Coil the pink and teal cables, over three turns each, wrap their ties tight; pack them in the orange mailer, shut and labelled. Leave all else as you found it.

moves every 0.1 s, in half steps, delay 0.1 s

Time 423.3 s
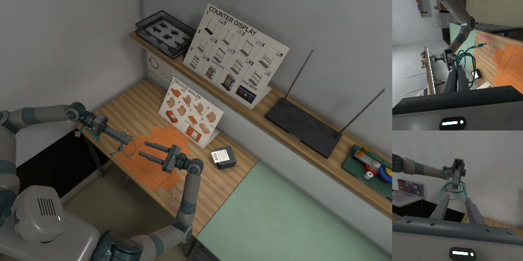C555 R465768408406500534534500594051e517830328 L450761409587538469464593512005e310758422

B500500509
B500500509
B500500510
B500500510
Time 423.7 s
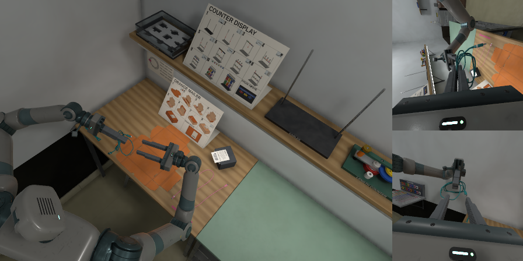C555 R462768409405500531531500595051e516830331 L447761411588538471464593511005e306758419

B500501509
B500501509
B500500509
B500500509
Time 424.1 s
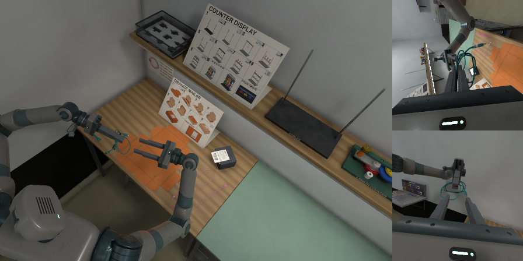C555 R458768411404500529529500596051e514830334 L443761412589538474464593510005e302758417

B500500509
B500500508
B500500508
B500500508
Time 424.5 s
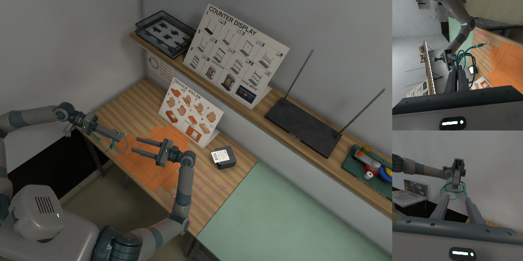C555 R455768413403500526526500597051e513830337 L440761413589538476463593509005e299758414

B500500508
B500500507
B500500506
B500500506
